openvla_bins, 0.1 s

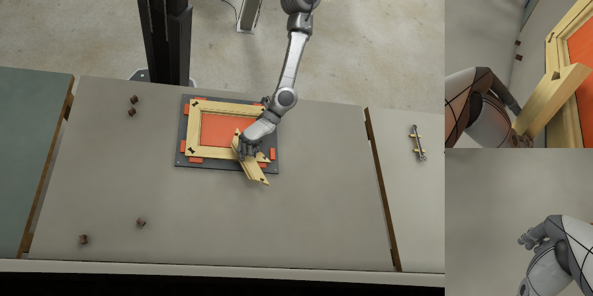R -558 -316 487, 56 72 -41, -83 45 -34, 104, tips 9 -10 133, 25 112 135, 7 113 135, -11 113 131. L 90 29 965, -6 82 57, 84 -27 48, 20, tips 14 -25 134, 16 -74 135, 7 -48 68, -11 -46 60. Base. Camera 955, 14 -39 -91

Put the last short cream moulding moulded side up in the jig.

128 128 128 128 128 128 255 128 128 128 128 128 128 128 128 128 128 128 128 138 116 135 126 134 141 12 128 128 128 128 128 128 128 128 128 128 128 128 128 128 128
